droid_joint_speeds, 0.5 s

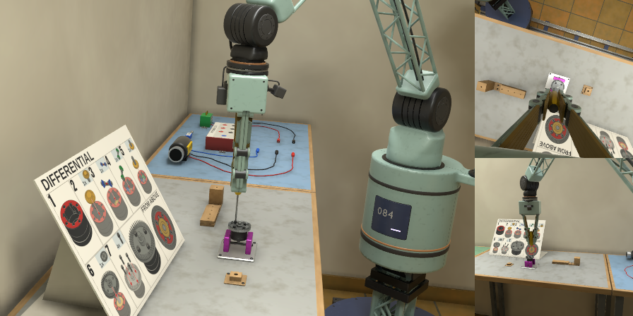R joints 3 36 91 0 53 -137, 852 -47 169, 0 0 -100, 72 69 0, 21. Torso joints 50. Base. Camera 1839 758 584, -74 -61 -28, -65 76 7

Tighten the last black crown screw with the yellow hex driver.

[0.00, 0.01, 0.01, 0.00, -0.01, -0.06, 1.00, 0.000, 0.000, 0.000, 0.000]
